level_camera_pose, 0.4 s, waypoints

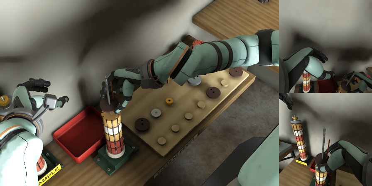R -79 702 522, -49 77 -41, -65 -2 76, 25, tips 13 13 104, 13 64 105, 5 38 53. L -175 568 447, 51 57 64, 78 1 -63, 40, tips 13 -13 104, 18 -65 105, 4 -66 105. Base. Camera 949, -1 79 62, 100 2 0
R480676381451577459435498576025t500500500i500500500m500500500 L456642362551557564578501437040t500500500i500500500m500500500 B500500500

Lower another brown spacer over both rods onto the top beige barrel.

R480684381451577459434499575010t501518497i502483497 Lt500501499
